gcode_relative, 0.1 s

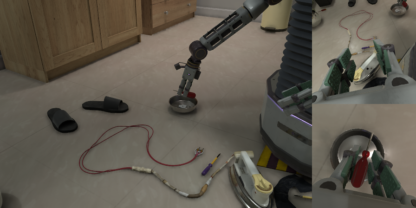R 338 -602 94, 19 -20 -96, -75 -67 -1, 28. L 402 34 349, 38 -66 -64, -86 -50 0, 52. Camera 1084 489 756, -41 -77 -49, -88 48 -2

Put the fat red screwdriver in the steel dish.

T1 G91 G1 X-0.5 Y-2.3 Z-1.3 A0.0 B0.0 C0.0 S0.5
